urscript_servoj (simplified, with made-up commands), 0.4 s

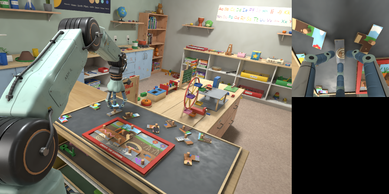R joints 63 52 63 9 61 148, 275 -575 56, 0 0 -100, -81 58 0, 35, tips 0 -25 146, 22 13 146, -22 13 147. Torso joints 258. Base. Camera -388 97 511, 53 -76 -39, -80 -60 8
servoj([1.0999, 0.9003, 1.1069, 0.1606, 1.0698, 2.5870])
rq_move(193)
set_thumb([0.000, -0.025, 0.146])
set_index([0.022, 0.013, 0.146])
set_middle([-0.022, 0.013, 0.147])
set_torso([0.258])
set_base([0.000, 0.000, 0.0000])

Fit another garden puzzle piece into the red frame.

servoj([1.0927, 0.9102, 1.1259, 0.1628, 1.0405, 2.5889])
rq_move(239)
set_thumb([0.000, -0.013, 0.146])
set_index([0.012, 0.007, 0.146])
set_middle([-0.011, 0.006, 0.147])
set_base([0.000, 0.000, -0.0003])
